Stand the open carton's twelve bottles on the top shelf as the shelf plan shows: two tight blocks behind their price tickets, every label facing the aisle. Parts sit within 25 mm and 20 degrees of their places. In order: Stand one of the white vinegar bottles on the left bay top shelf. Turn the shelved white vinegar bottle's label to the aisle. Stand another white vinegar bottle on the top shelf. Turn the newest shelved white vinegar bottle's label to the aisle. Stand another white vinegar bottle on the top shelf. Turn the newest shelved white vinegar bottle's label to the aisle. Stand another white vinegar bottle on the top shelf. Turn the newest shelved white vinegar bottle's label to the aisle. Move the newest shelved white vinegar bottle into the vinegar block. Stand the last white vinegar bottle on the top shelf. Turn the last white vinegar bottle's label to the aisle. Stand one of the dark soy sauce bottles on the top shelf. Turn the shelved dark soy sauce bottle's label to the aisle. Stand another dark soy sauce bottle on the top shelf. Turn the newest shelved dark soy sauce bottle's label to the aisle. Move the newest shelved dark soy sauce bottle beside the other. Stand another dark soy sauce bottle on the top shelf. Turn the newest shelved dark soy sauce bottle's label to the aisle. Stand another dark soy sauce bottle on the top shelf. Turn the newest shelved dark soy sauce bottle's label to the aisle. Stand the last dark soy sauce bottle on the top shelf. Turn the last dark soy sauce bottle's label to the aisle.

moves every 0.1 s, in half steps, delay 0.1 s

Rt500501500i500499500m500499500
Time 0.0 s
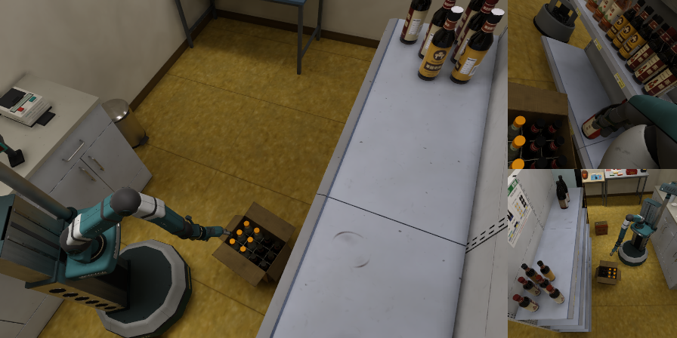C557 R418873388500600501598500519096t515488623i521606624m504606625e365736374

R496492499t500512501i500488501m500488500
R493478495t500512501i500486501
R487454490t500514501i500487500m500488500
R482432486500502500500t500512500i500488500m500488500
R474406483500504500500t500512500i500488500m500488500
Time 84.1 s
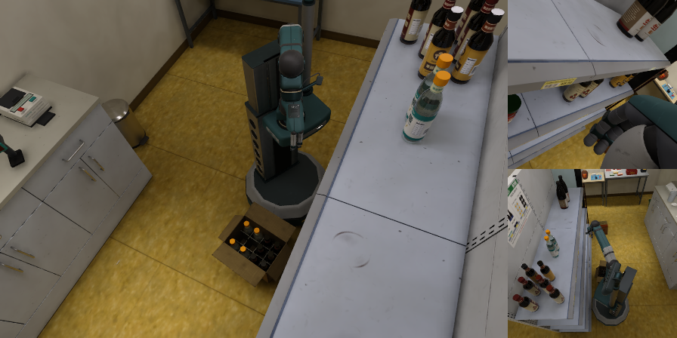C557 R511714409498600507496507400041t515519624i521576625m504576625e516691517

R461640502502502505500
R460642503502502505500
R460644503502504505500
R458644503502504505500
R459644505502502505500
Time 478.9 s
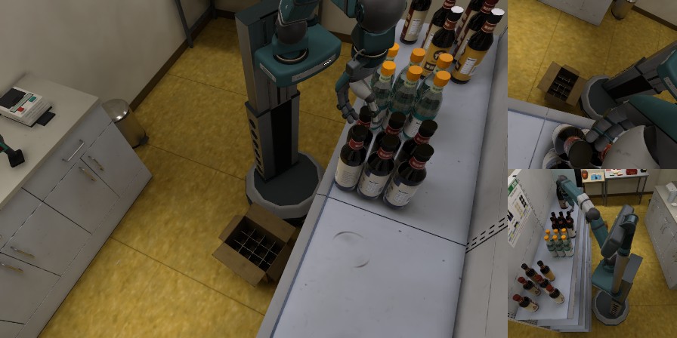C557 R546639368536580452452560564054t515512624i521582625m504582625e526609460

R501536503
R501552503
R500556504
R500548504
R501534503
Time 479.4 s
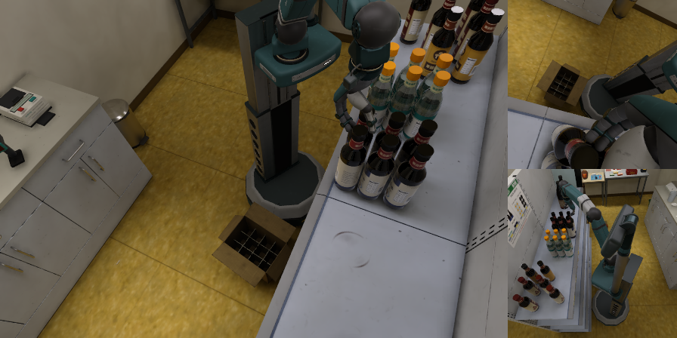C557 R546650369536580452452560564054t515512624i521582625m504582625e525605464

R500518500
hold
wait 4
R501500498
hold
R501502498
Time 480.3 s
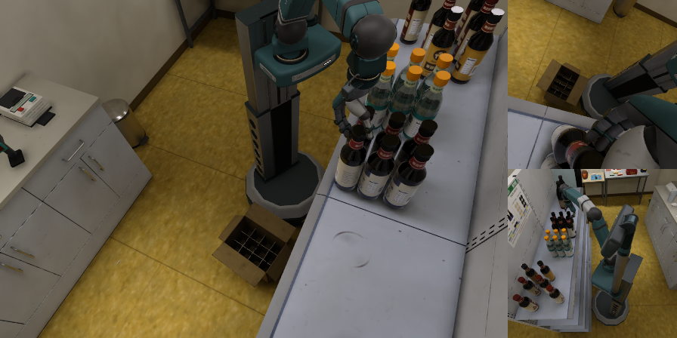C557 R546653369536580452452560564054t515512624i521582625m504582625e525605465

hold
R500500500
Rt500506501i500494500m500494500
Rt500512501i500488500m500488500
Rt500512500i500488500m500488500
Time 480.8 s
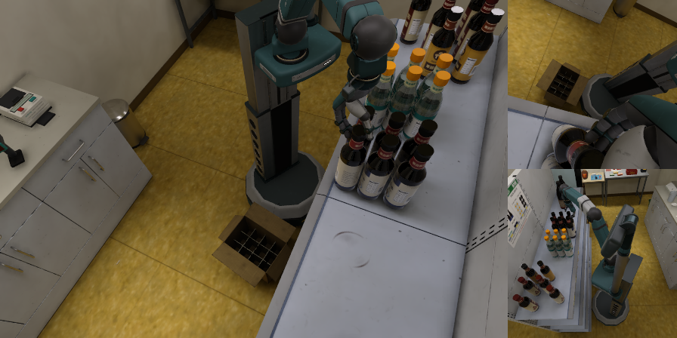C557 R546653369536580452452560564043t515517625i521576626m504576625e525605464

Rt500511500i500489500m500489500
R500498500t500502499i500499499m500499499
Rt500507498i499498499m500498498
Rt500512497i499495498m501497498
R500500500t501514497i499493498m501496498
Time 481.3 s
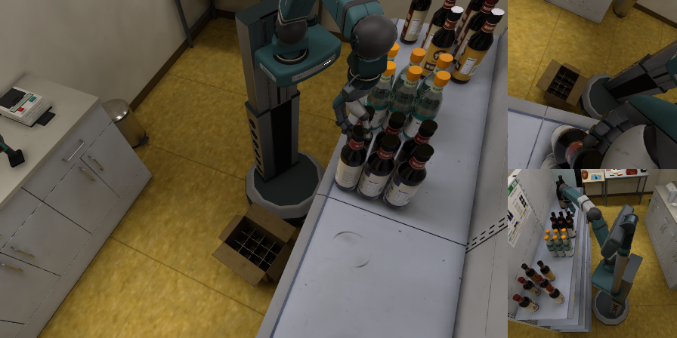C557 R546653369536580452452560564036t515521624i521571625m504573625e525606464

Rt501512498m501495499
hold
R500500500498494499500
R498500499498482499500
R496500499500468500500
R495500496500450500500t499512497
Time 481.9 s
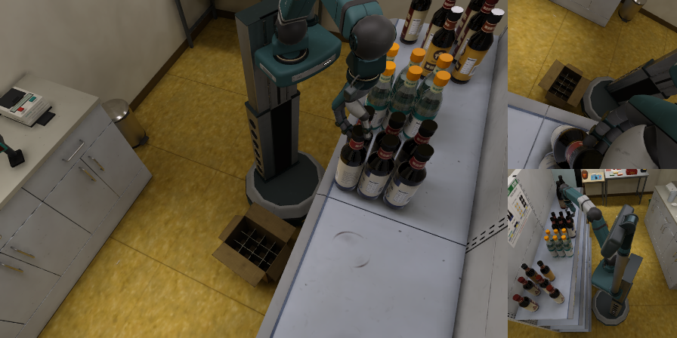C557 R546653369542580458444560557036t517521625i521571625m504573625e525606464

R496500494498436499500
R497500492498430499500
R497500492498426499500
R499500491498426499500t496512497
R499500491498426499500
